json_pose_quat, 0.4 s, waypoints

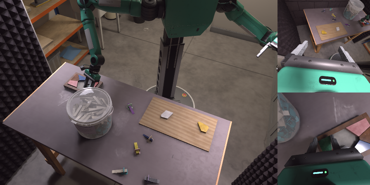R 308 -698 66, 35 -44 -83, -79 -62 0, 45. L 556 316 386, 34 -70 -63, -88 -47 5, 110. Base. Camera 1322 -503 1149, -65 10 -76, 15 99 0
{"right": {"position": [0.308, -0.698, 0.066], "rotation": [0.127, 0.860, -0.418, 0.264], "gripper": 0.045}, "left": {"position": [0.556, 0.316, 0.386], "rotation": [0.243, 0.778, -0.455, 0.358], "gripper": 0.110}, "base": [0.000, 0.000, 0.000]}

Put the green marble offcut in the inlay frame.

{"right": {"position": [0.307, -0.701, 0.061], "rotation": [0.130, 0.862, -0.413, 0.265], "gripper": 0.042}}
